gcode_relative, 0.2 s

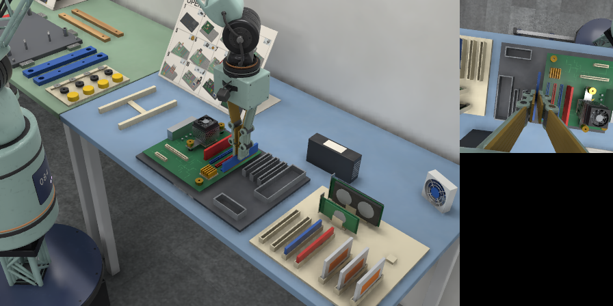R 723 -85 879, 1 -2 -100, -72 70 -2, 6. Base. Camera 700 -1223 1744, 0 79 -61, 100 1 1

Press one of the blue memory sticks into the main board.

G91 G1 X-21.0 Y38.0 Z-3.9 A0.0 B0.0 C0.0 S0.0
